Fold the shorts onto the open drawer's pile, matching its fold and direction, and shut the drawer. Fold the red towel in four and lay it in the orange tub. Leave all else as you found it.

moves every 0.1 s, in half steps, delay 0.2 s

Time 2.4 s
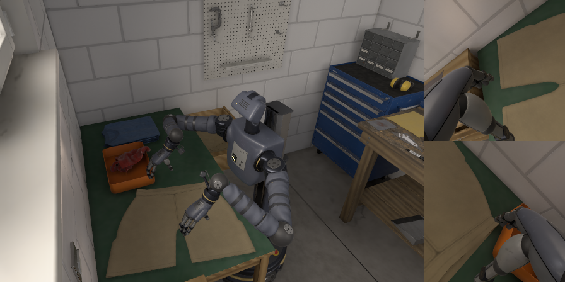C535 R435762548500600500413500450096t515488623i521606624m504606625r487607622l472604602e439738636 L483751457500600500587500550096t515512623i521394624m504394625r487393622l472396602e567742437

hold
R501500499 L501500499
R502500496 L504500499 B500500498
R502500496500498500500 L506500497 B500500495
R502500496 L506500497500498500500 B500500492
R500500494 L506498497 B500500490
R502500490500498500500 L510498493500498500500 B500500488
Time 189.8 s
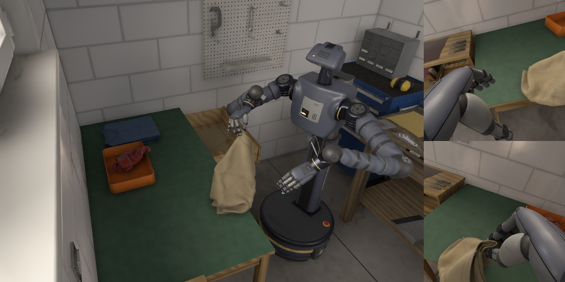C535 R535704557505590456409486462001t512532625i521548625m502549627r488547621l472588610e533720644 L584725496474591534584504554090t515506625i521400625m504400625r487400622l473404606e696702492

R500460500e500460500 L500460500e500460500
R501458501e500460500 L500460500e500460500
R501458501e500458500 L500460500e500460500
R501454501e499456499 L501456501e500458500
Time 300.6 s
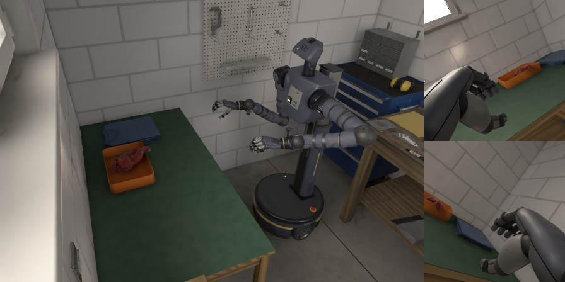C535 R510749684424564489437423491056t515511625i521582626m504582625r487583621l472585609e627780714 L558741575433572516574566511038t515480624i521427625m504426625r488426622l473424609e674693535

Re494500500
hold
hold
R500500500 L500500500
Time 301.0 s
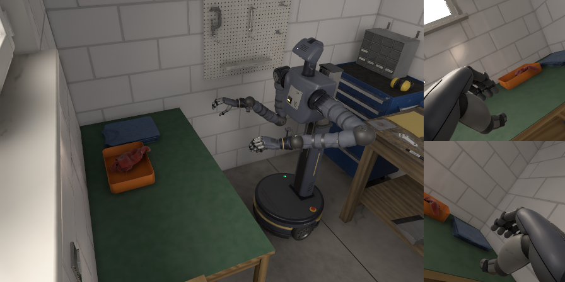C535 R509746684424564490436423492056t515511625i521582626m504582625r487583621l472585609e622780715 L557741574433572516574567511038t515480624i521427625m504426625r488426622l473424609e673692534

R500490500e500490500 L500490500e500492500
R500474500e500474500 L500474500e500474500
R500458500e497460500 L500458500e503462500
R501448501e493456498 L501448501e506460500
R501448501e493458498 L501448501e506460500
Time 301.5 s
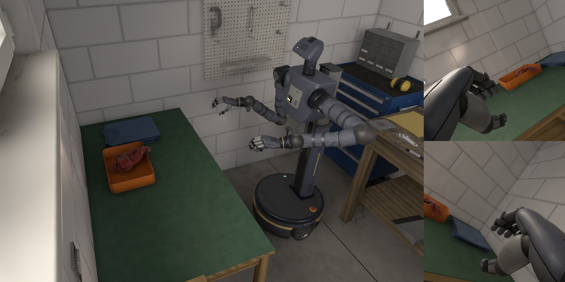C535 R509743684424564490436423492056t515511625i521582626m504582625r487583621l472585609e622778715 L557738574433572516574567511038t515480624i521427625m504426625r488426622l473424609e673690534

R500456500e496458498 L500454500e503460500
R500460500e500458500 L500460500e500460500
R500468500e506458500 L500466500e496458498
R500482500e510468502 L500482500e493466498
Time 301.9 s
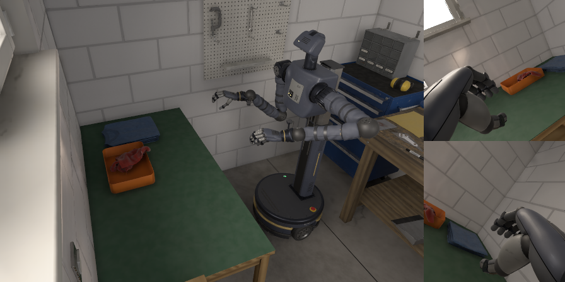C535 R509733684424564490437423492056t515511625i521582626m504582625r487583621l472585609e621769715 L557728574433572516574567511038t515480624i521427625m504426625r488426622l473424609e674681535

Le493484498
hold
hold
hold
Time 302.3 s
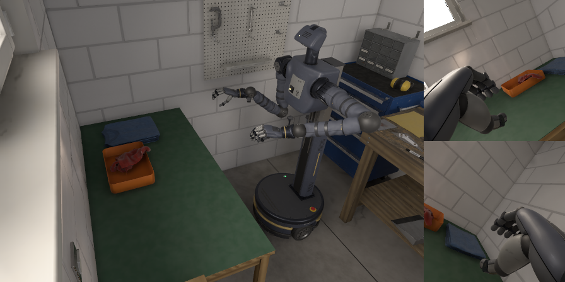C535 R509729684424564490436423492056t515511625i521582626m504582625r487583621l472585609e623762715 L557724574433572516574566511038t515480624i521427625m504426625r488426622l473424609e673674534

hold
B505500501
R500500500 B515500503
B528500505
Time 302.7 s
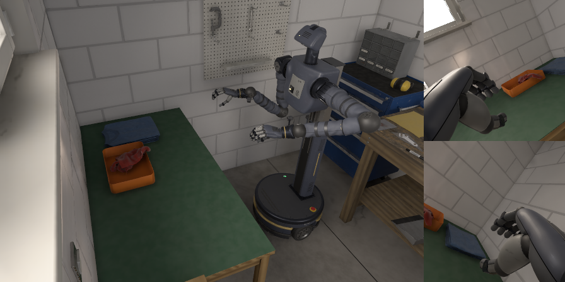C535 R509729684424564490437423492056t515511625i521582626m504582625r487583621l472585609e623763715 L557724574433572516574567511038t515480624i521427625m504426625r488426622l473424609e673675534

L492504497500500500500 B541500507
B551500508
B558501509
B563501510
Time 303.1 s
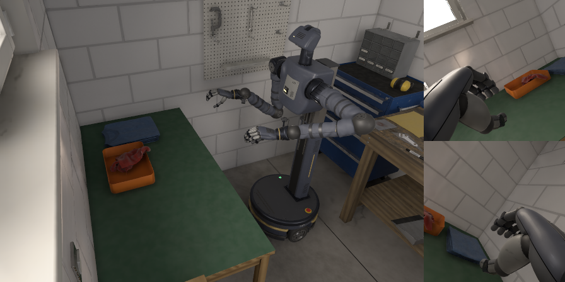C535 R497728678424564489437423491056t515511625i521582626m504582625r487583621l472585609e612763711 L547723568432572515573567512038t515480624i521427625m504426625r488426622l473424609e664675531

B565501510
B565501509
B561501509
B555500508
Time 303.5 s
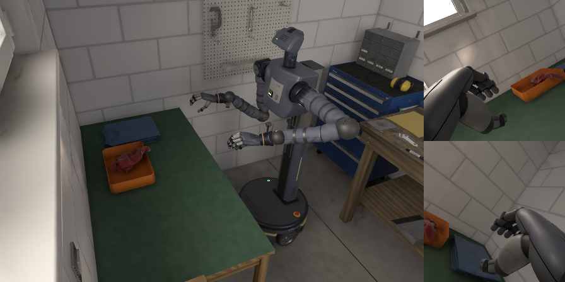C535 R472729663424564487437423489056t515511625i521582626m504582625r487583621l472585609e587763700 L525723555432572513573567514038t515480624i521427625m504426625r488426622l473424609e644675522

B546500506
R506496503500500500500 B535500506
B523500505
B510500502
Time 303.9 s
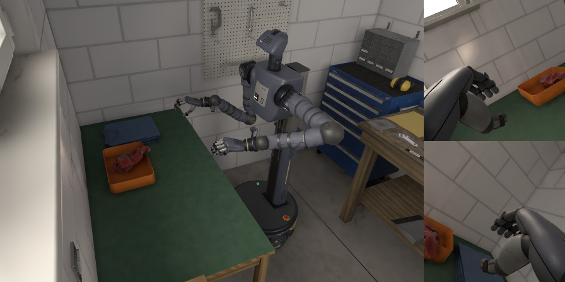C535 R451729651425564485437423487056t515511625i521582626m504582625r487583621l472585609e564763690 L506724544432572512573567516038t515480624i521427625m504426625r488426622l473424609e626675513

hold
hold
hold
hold
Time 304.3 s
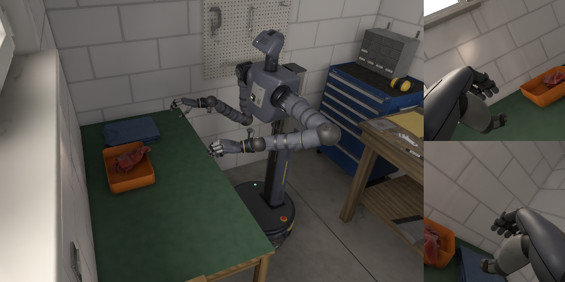C535 R448729648425564485437423487056t515511625i521582626m504582625r487583621l472585609e558763687 L503724542431572511573567516038t515480624i521427625m504426625r488426622l473424609e622675511

hold
hold
hold
R496510501500496500500e489502527
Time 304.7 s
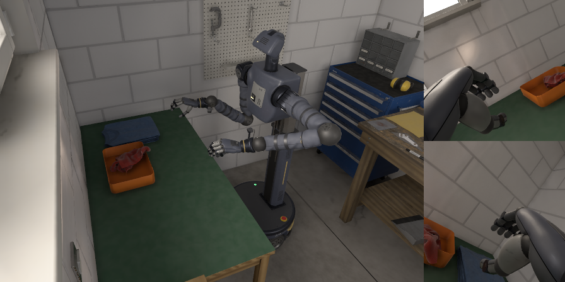C535 R448729648425564485437423487056t515511625i521582626m504582625r487583621l472585609e559763687 L503724542431572511573567516038t515480624i521427625m504426625r488426622l473424609e622675511

R484524498500492500500e476502559
R472542496500486500500e462500588
R462556495499482501500e453492599
R456564494499478501500e455488589
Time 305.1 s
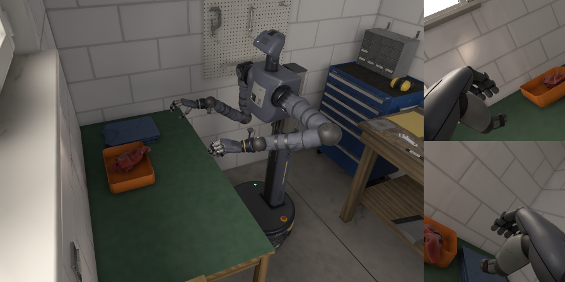C535 R446732648426564482438423484056t515511625i521582626m504582625r487583621l472585609e556763693 L504723542431572511573567516038t515480624i521427625m504426625r488426622l473424609e622675511

R455566493499478501500e455484569
R454566489499478501500e453484555
R454566486500476500500e449482548
R455566485500476500500e444480539
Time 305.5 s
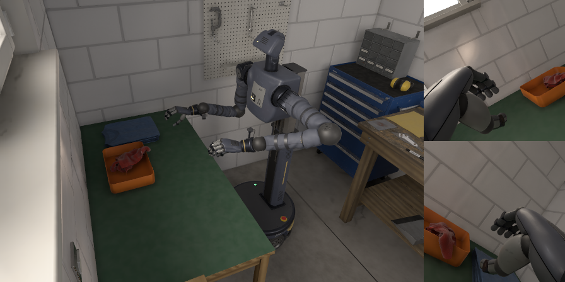C535 R437745646429563470442423476056t515511625i521582626m504582625r487583621l472585609e547761711 L504723542431572511573567516038t515480624i521427625m504426625r488426622l473424609e622675511

R454566483499478501500e438476534
R454566480499478501500e434476524
R453566479499478501500
R454562477499480501500
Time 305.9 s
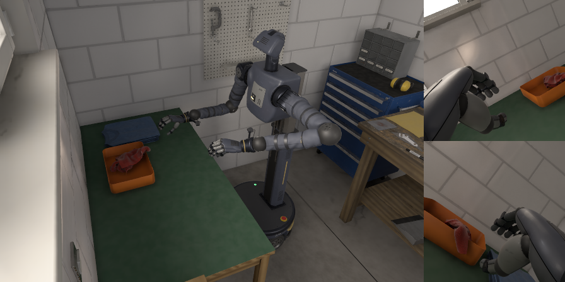C535 R427760642434563458447422466056t515511625i521582626m504582625r487583621l472585609e535757719 L504723542431572511573567516038t515480624i521427625m504426625r488426622l473424609e622675511

R455558479499482501500
R466544485500486500500
R478530491500490500500
R490514495
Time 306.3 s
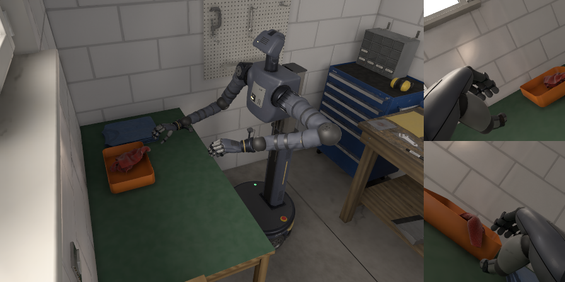C535 R417773637440561449453421460056t515511625i521582626m504582625r487583621l472585609e520751720 L503724542431572511573567516038t515480624i521427625m504426625r488426622l473424609e622675511

R497504497
hold
hold
R490502493497500503500t500495500i500505500m500505501r500505500l500505500
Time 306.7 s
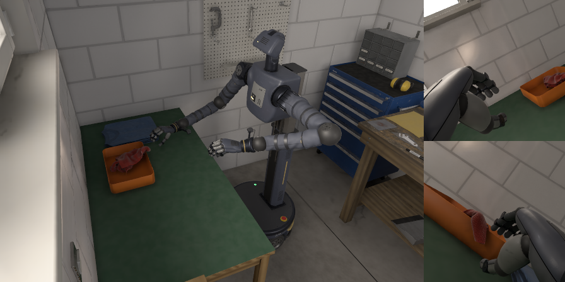C535 R415775636442561447455421459056t515511625i521582626m504582625r487583621l472585609e515749719 L503723542431572511573567516038t515480624i521427625m504426625r488426622l473424609e622675511

R479502487494500505500t500487500i500513500m500513500r500513500l501508498
R471502481t500484500i500516500m500516500r500514500l501510497
R467502476r500511500l500509496
R465502475r500506500
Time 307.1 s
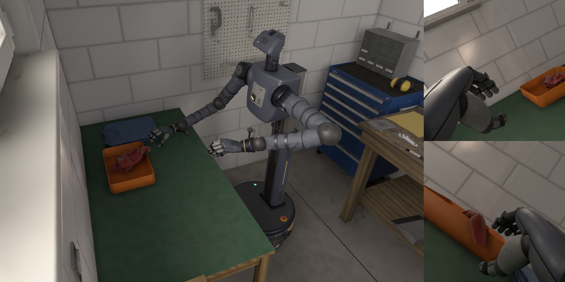C535 R412775634440559445456419461072t515504625i521591626m504590626r487591622l473591608e514749716 L504723542431572511573567516038t515480624i521427625m504426625r488426622l473424609e622675511

R465500475l499504498
R468498475
R470494476
R474494478
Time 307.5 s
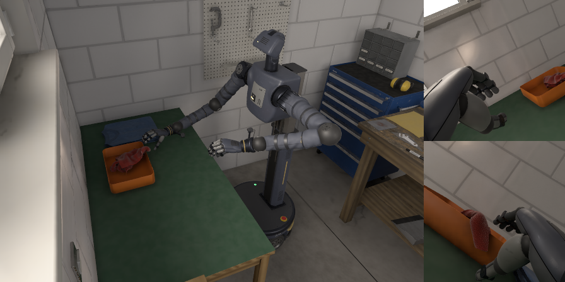C535 R405776628440558445457419461090t515495625i521599626m504599625r487600622l472599605e507748709 L503723542431572511573567516038t515480624i521427625m504426625r488426622l473424609e622675511

R477494481
R481494482
R484492483
R488492487
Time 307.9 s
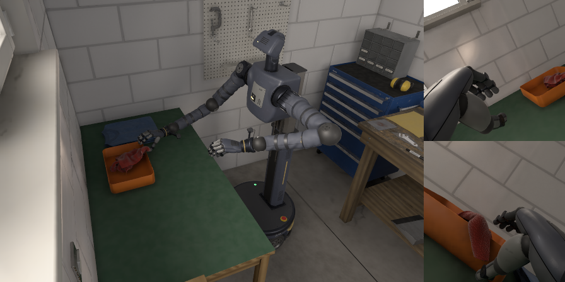C535 R400775624440559445457419461090t515495625i521599626m504599625r487600622l472599605e502745703 L503723542431572511573567516038t515480624i521427625m504426625r488426622l473424609e622675511

R493496493
hold
hold
hold
